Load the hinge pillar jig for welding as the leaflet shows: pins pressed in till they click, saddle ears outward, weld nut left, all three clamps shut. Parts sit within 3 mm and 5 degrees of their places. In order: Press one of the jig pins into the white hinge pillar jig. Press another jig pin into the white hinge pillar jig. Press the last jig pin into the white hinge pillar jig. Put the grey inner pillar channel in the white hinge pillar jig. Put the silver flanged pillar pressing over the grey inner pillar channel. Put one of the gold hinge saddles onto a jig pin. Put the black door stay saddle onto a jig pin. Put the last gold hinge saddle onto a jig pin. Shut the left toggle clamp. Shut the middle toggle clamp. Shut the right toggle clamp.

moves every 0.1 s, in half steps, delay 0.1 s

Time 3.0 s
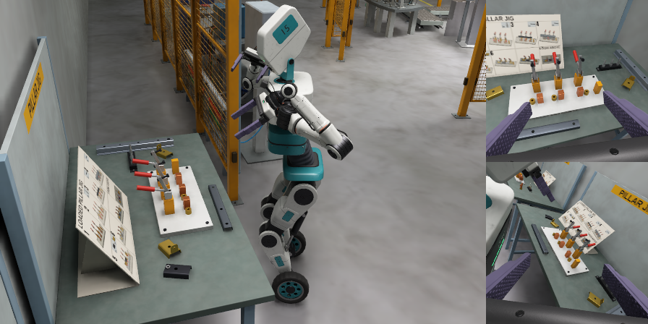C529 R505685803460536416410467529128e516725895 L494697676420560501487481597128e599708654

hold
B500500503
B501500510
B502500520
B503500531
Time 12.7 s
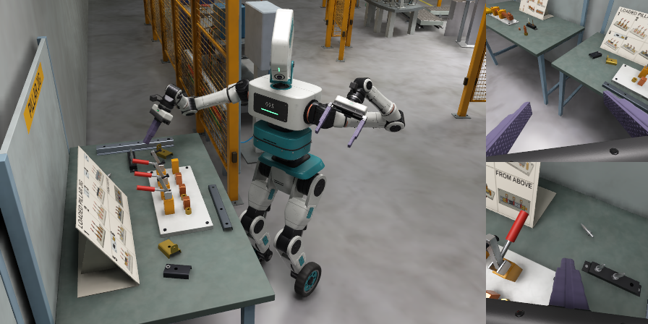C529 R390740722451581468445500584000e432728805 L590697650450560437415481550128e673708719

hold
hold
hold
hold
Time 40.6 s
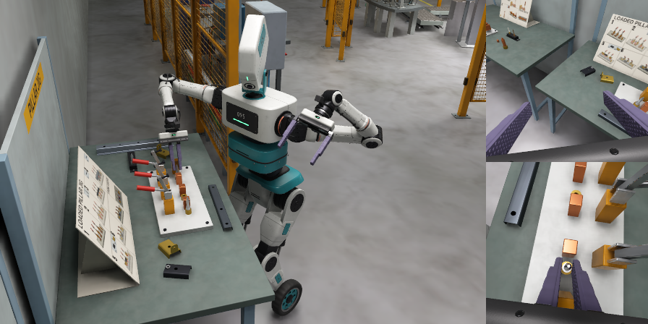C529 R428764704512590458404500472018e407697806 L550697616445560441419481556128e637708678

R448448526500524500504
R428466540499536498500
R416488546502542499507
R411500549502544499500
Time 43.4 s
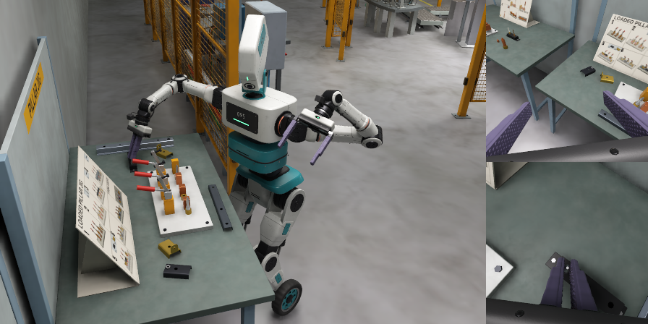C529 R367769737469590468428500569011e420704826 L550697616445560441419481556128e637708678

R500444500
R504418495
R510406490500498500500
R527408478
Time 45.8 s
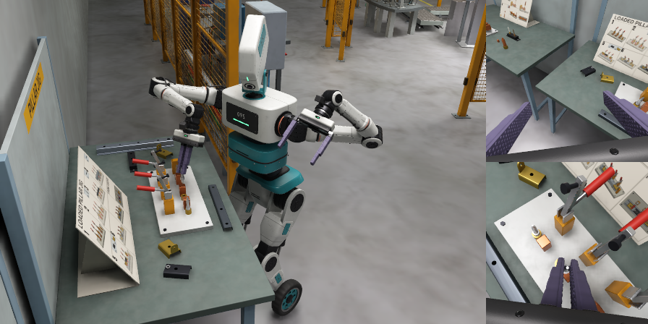C529 R438749665478590463413499549011e406683751 L550697616446560441419481556128e637708678

R502554487
R499530498
hold
hold
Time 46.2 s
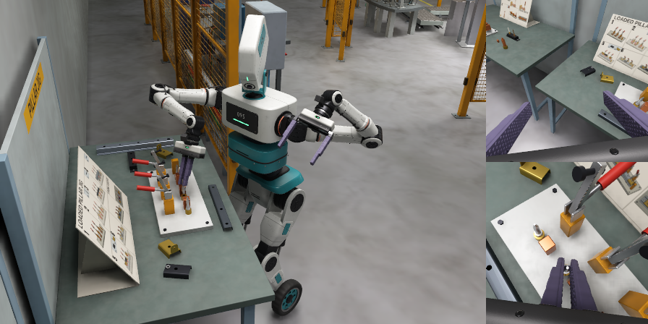C529 R439759662479590461412500548011e406689746 L550697616445560441419481556128e637708678

hold
R499508503
R499514503501500502500
R500516500
R499516498
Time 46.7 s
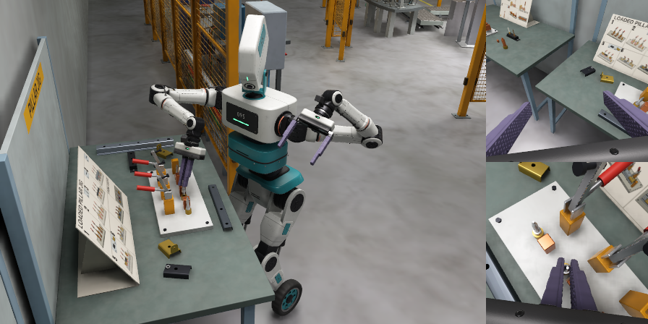C529 R439761662479590462412499548011e406690746 L550697616445560441419481556128e637708678

R500518500
R499520503
R499526503
R499528503e502508495
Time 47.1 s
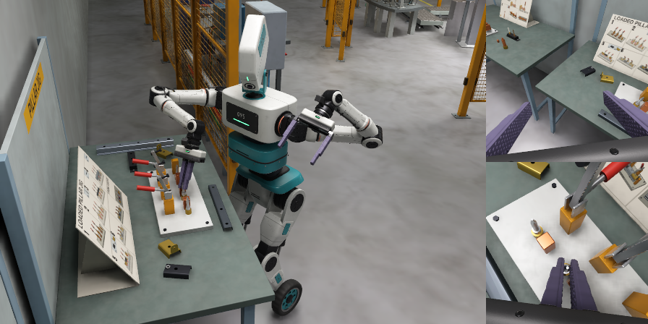C529 R439764662478590461412499548011e406692745 L550697616445560441419481556128e637708678

R498526501
R498518501502500499500
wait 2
R501512502502500499510
R502508503502500499507
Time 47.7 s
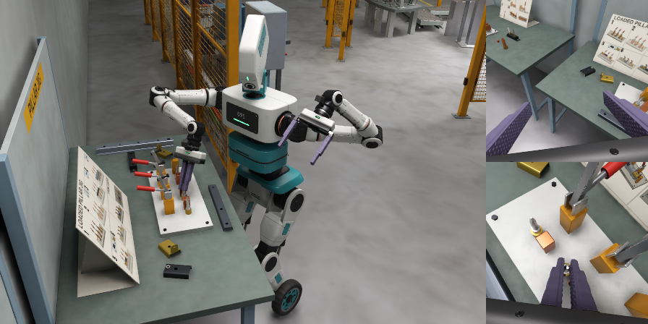C529 R439765662478589461412500548011e406692745 L550697616445559441419481556128e637708679

R502506503
hold
hold
hold
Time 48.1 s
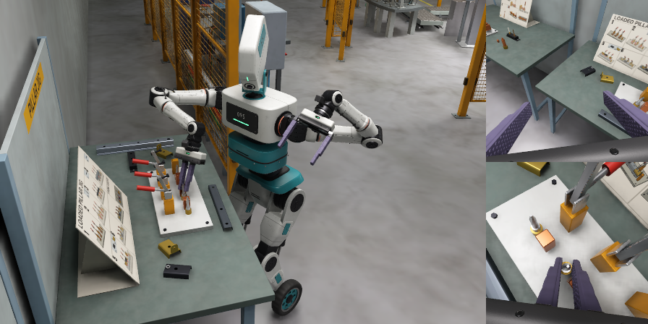C529 R439766662479590461412500548018e406692745 L550697616445560441419481556128e637708678

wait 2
R500474500
R505450502500498500508
R529450511500486500500
R557468521500472500519
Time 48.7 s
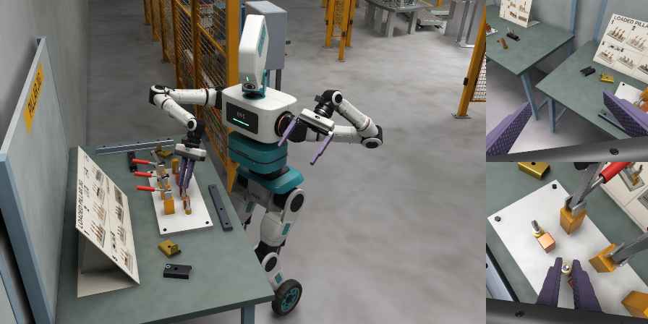C529 R439760662479590461412500547018e406690746 L550697616445560441419481556128e637708678

R580500520500462500500
R591530511502456499520e506510478
R594546492502452499500e511520462
R590548473499452498511e517528452
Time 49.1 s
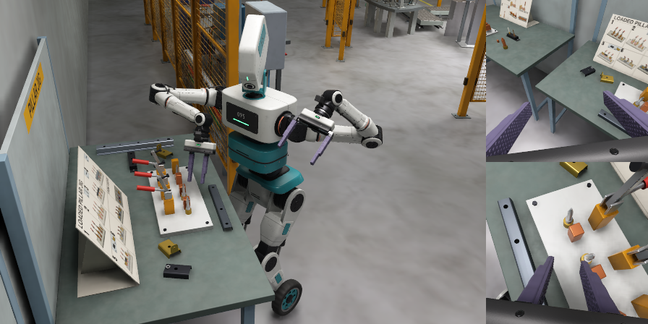C529 R458761666492590457402499518050e408690742 L550697616445560441419481556128e637708678

R582548454499452498500e524532444
R572544444500454500505
R557534450502464499500
R539522463499476498500
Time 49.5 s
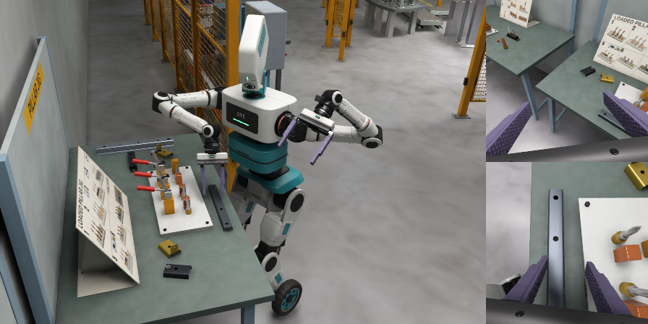C529 R474770658505590457401499486066e412695732 L550697616445560441419481556128e637708678

R518510479499488498500
hold
R499500498
hold
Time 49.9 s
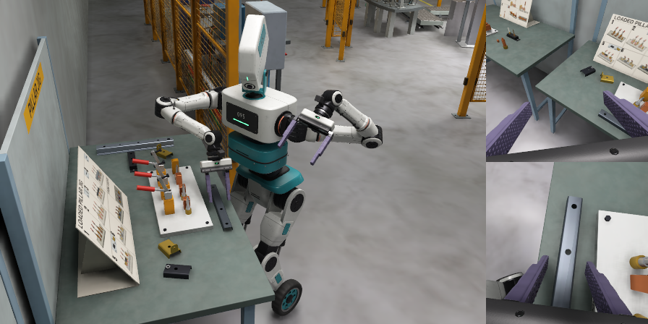C529 R479773653511590458403500475066e415698728 L550697616445560441419481556128e637708678

R500502500
R500512500497500499500
R500524500
R498534501
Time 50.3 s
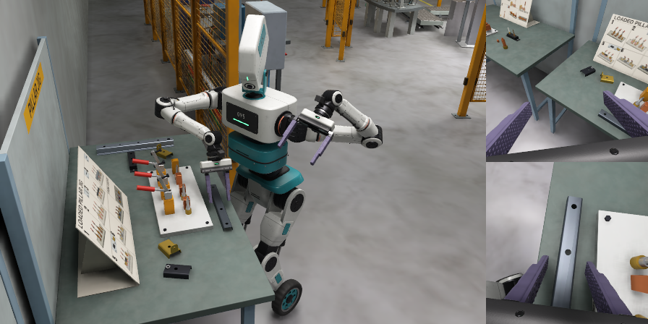C529 R479774652511590457403500475066e415699728 L550697616445560441419481556128e637708678

R500538500
R500524500
R500508500
hold
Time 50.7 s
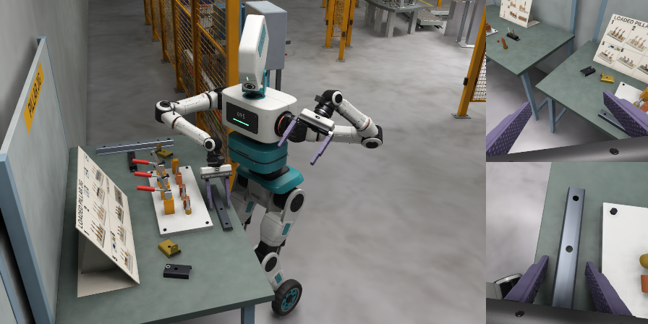C529 R479781653511590457403500475066e415703728 L550697616445560441419481556128e637708678

hold
R500500500500500500460
R500500500500500500460
R500500500500500500460
hold
R500500500500500500460
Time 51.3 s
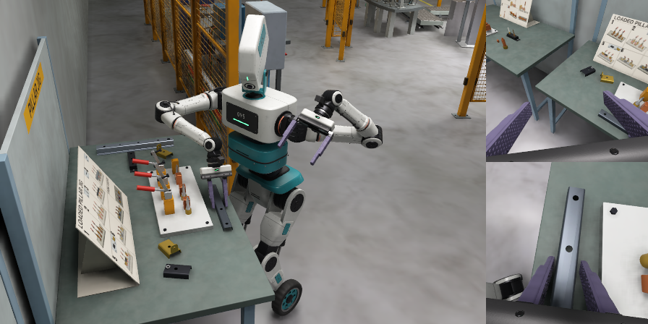C529 R479781653511590457403500475038e415703728 L550697616445560441419481556128e637708678

R500500500500500500490
R500500500500500500490
R500500500500500500490
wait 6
R500476500
R497450502e494464510
R483428507e488452523
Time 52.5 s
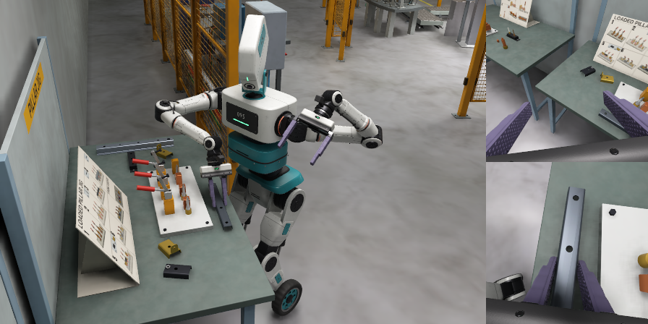C529 R479778653511590457403500475037e414703728 L550697616445560441419481556128e637708678

R467420514e480454538
R450426521500498500500e473462554
R437440526e467474569
R426454532e470480574
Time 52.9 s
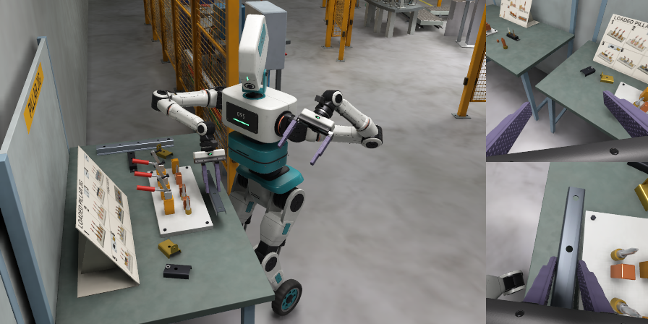C529 R470762656512590457403500474037e410693736 L550697616445560441419481556128e637708679

R423462534500498500500
R420466533
R418470534
R416476535
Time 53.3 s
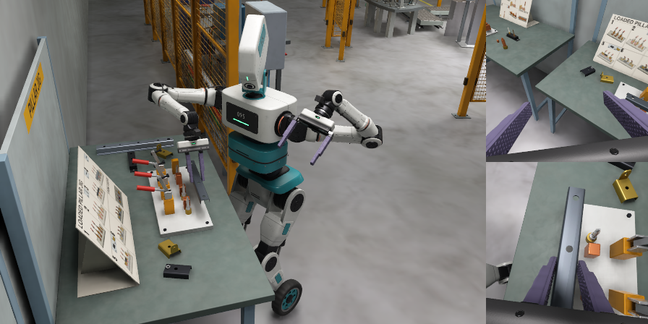C529 R453754663513590457404501473037e404691753 L550697616445560441419481556128e637708678

R421486535500500500500
R445508524
R470524512
R490520506501500502500
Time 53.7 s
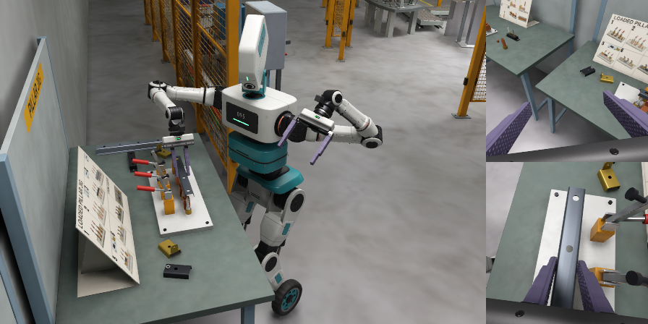C529 R438754669513589457404501472037e400694768 L550697616445560441419481556128e637708678

hold
hold
hold
R502506499
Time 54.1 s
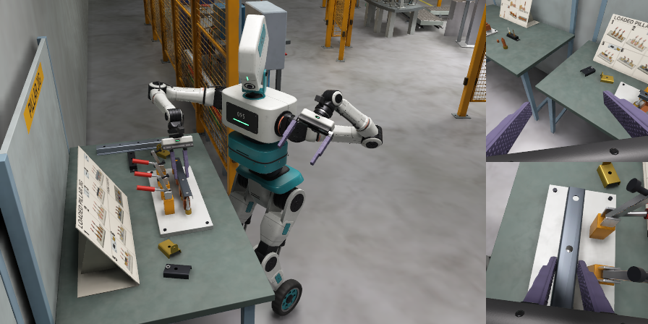C529 R438755670513590458404500472037e400694768 L550697616445560441419481556128e637708678

R502512499499498498500
R500520500
R498524501
R500526500e501502497
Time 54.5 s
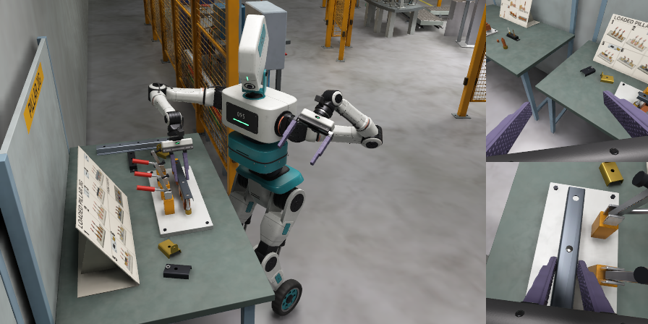C529 R438759670514589458404501471037e400696768 L550697616445560441419481556128e637708678

R500524500e502502495
R500522500
R501522502
R501522502500500500500
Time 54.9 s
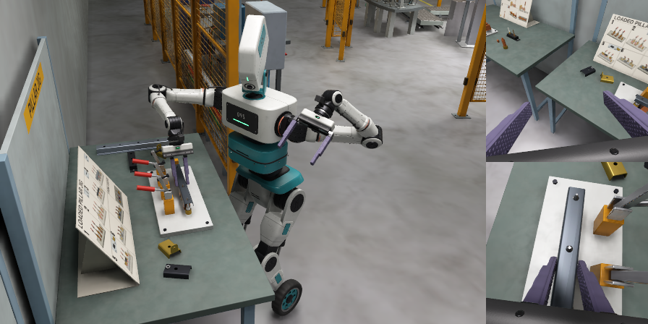C529 R438765670514589457404501472037e400697768 L550697616445560441419481556128e637708678

R500520500
R500510500
R501506502
hold
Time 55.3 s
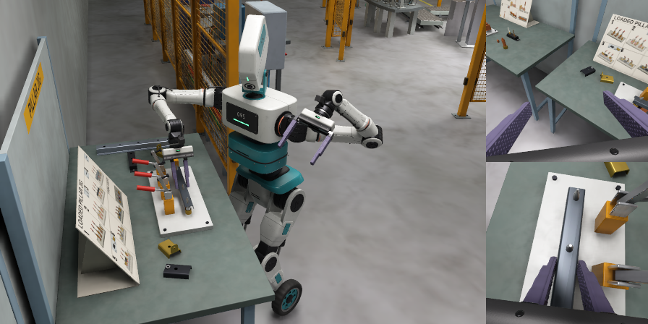C529 R438767669513589457404501472037e400699767 L550697616445560441419481556128e637708678

hold
R501506502502500499511
hold
R502504503
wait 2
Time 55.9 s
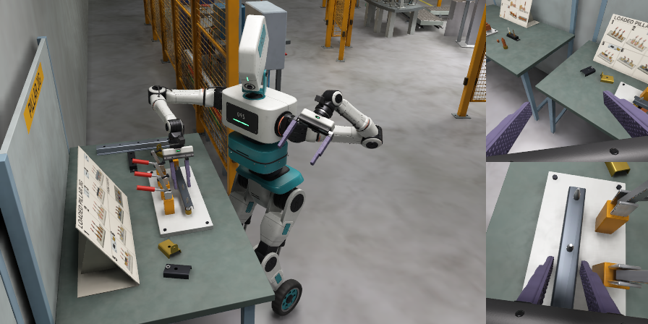C529 R438768670513590458404501472048e400699767 L550697616445560441419481556128e637708678

R500502500
hold
hold
hold
R499472503
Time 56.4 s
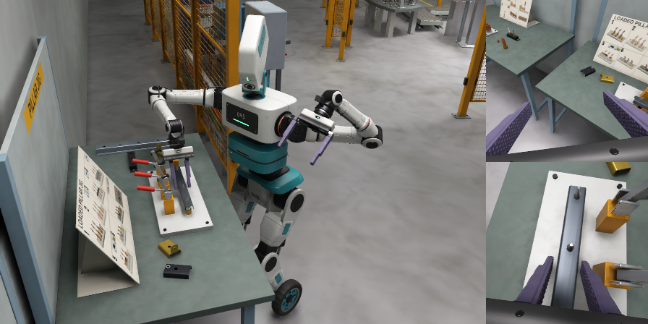C529 R438768670514590458404501472048e400699767 L550697616445560441419481556128e637708678

R497446511500504500500
R490438540500512500500
R482446571502522499504
R475456591503528501500
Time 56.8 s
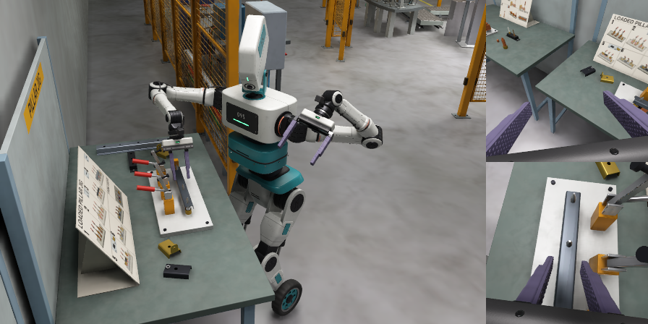C529 R436757676511590457402501478048e400696772 L550697616445560441419481556128e637708678

R473468600503530501506
R469478602503532501500e523494608
R463484603503534501508
R458490601504534500500
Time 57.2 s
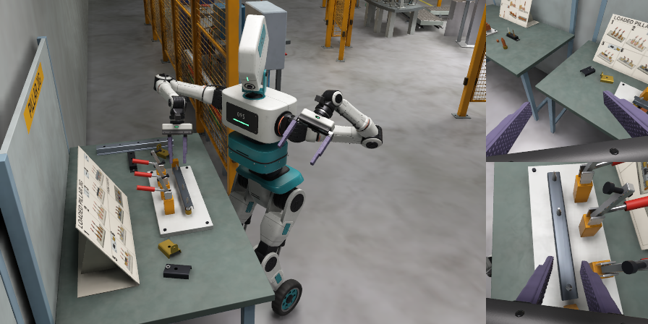C529 R428750700498590456400501505048e405694800 L550697616445560441419481556128e637708678

R453496601503534498510
R450500599502534499500
R444506597504534500500
R438512594504534500500
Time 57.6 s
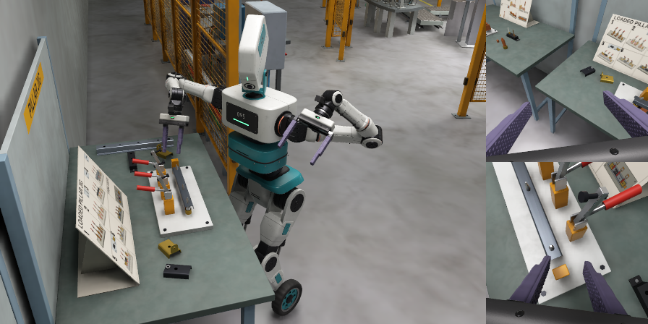C529 R419750719489590458404501527058e414699818 L550697616445560441419481556128e637708678

R433516590504534500504
R432520588504534500500
R430524584502534499500e561528544
R429526583502534499500
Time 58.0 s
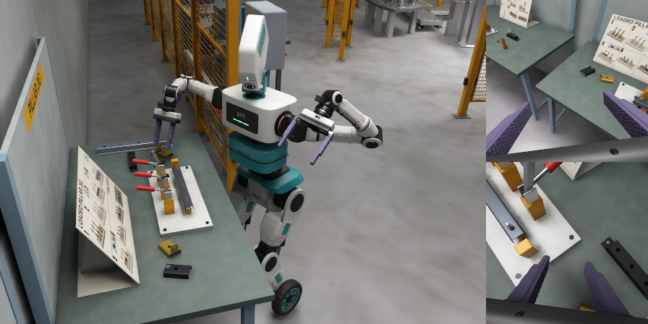C529 R404753738480591464414501551062e428706834 L550697616445560441419481556128e637708678

R429524583503534501504
R430524584504534500500
R430524584503534501500e534510516
R430524584503534501500e527510512
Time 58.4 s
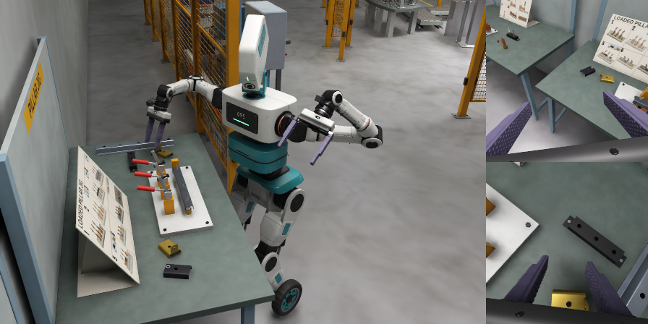C529 R388759756473592472430501571066e439710841 L550697616445560441419481556128e637708678

R429524583502534499505e522510511
R429524583502534499500
R432524583503532501500
R433526585503532501500
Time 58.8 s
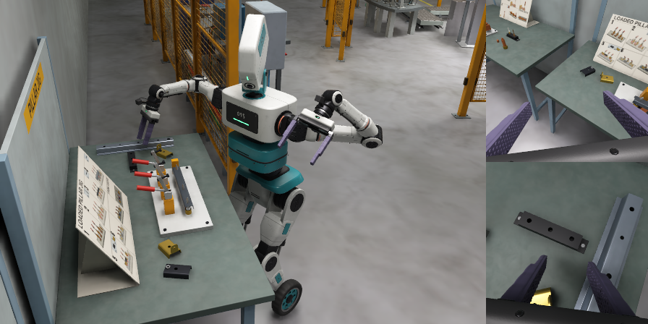C529 R370765777467592481452501588071e444711844 L550697616445560441419481556128e637708679

R434524580502532499500e495498498
R446518564502528499500e491502496
R462512546501520502503e494502497
R480506525501510502500
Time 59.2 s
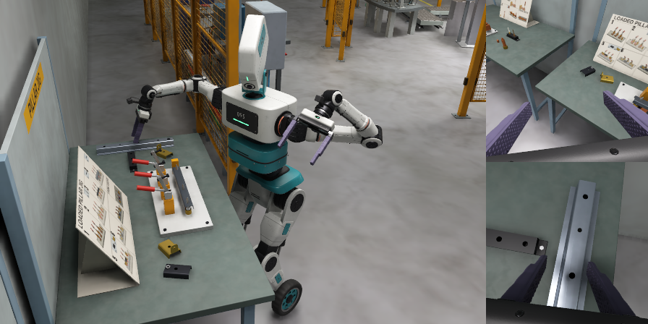C529 R358769791464593489471501596071e443711843 L550697616445560441419481556128e637708678

hold
R499498498
hold
hold
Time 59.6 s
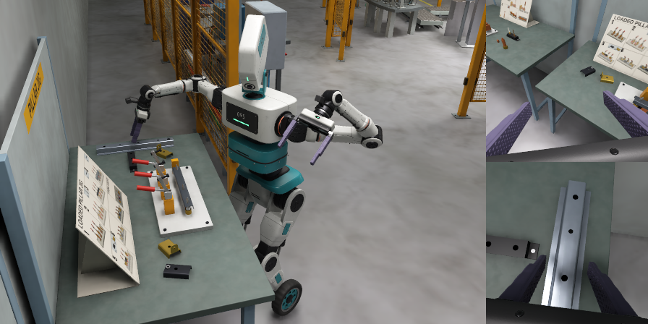C529 R358770792464593490472500596074e443711843 L550697616445560441419481556128e637708678

hold
R500516500
R500532500
R498534501
R500532500
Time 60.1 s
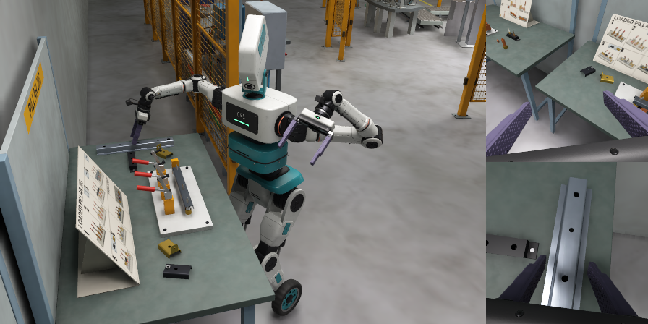C529 R358773792464593490472500596074e443711843 L550697616445560441419481556128e637708678

R500528500
R500522500
R500512500
hold
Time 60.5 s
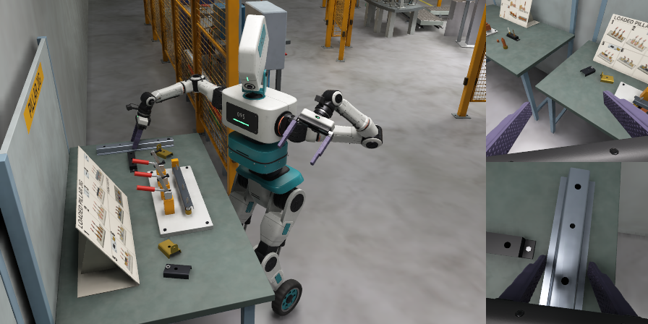C529 R358779792464593490472500596074e442710843 L550697616445560441419481556128e637708678

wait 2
R500500500500500500460
R500500500500500500460
R500500500500500500460
R500500500500500500460
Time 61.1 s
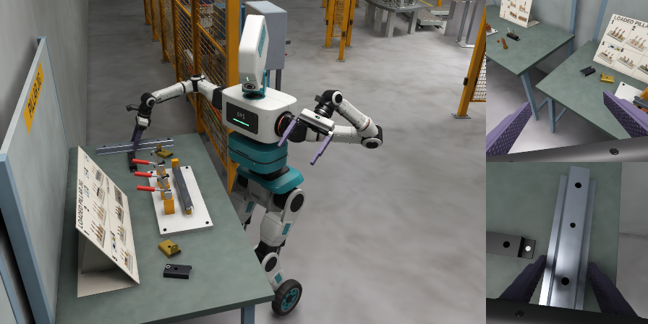C529 R358780792464593490472500596072e443710843 L550697616445560441419481556128e637708678

R500500500500500500460
R500500500500500500490
R500500500500500500490
R500500500500500500490
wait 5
R500490500
R500478500
R499460498e503504501
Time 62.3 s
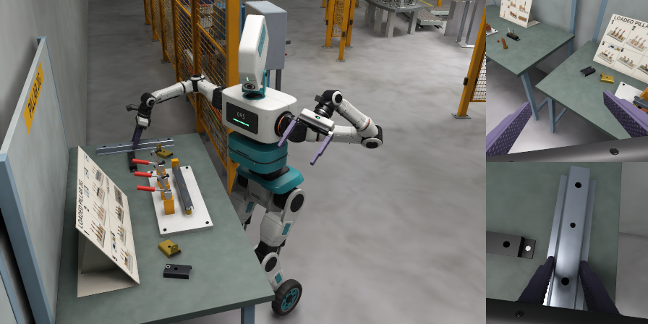C529 R358780792465593490472500596046e443710843 L550697616445560441419481556128e637708678

R501454497e503506501
R501464497e503506501
hold
R500492500
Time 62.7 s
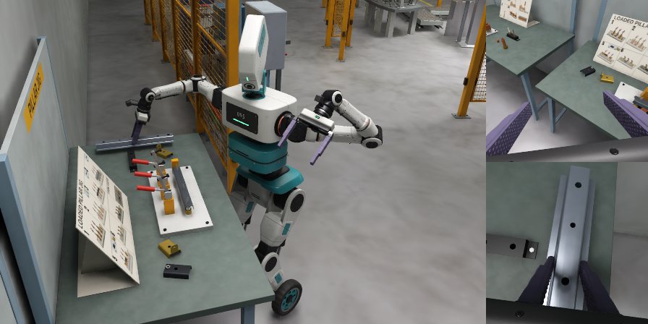C529 R358773792465593490472500596046e443711843 L550697616445560441419481556128e637708678

hold
hold
hold
R507470501500510500500
R514444501500522500500
